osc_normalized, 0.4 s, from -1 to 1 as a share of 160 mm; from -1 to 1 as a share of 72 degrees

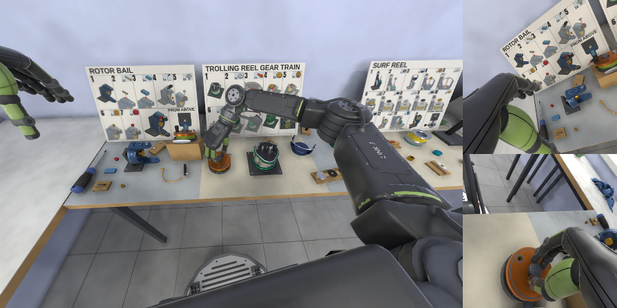R 473 -53 49, -1 1 -100, -52 86 1, 15, tips 15 32 124, 24 62 125, 6 62 125, -10 40 63, -21 39 57. L 417 261 328, 0 0 -100, -100 0 0, 96, tips 15 12 123, 21 -106 124, 4 -106 125, -13 -107 122, -28 -104 102. Base. Camera 99 -16 495, 64 -15 -76, -22 -98 0

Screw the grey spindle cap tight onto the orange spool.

[-0.007, -0.004, -0.017, -0.010, 0.004, -0.480, 0.99, 0.000, 0.006, 0.003, -0.004, -0.009, 0.003, 0.003, -0.010, 0.000, 0.001, -0.001, -0.024, 0.001, 0.000, -0.017, -0.003, -0.002, 0.001, 0.000, 0.000, 0.000, -1.00, 0.000, 0.000, 0.000, 0.000, 0.000, 0.000, 0.000, 0.000, 0.000, 0.000, 0.000, 0.000, 0.000, 0.000, 0.000, 0.000, 0.000, 0.000]
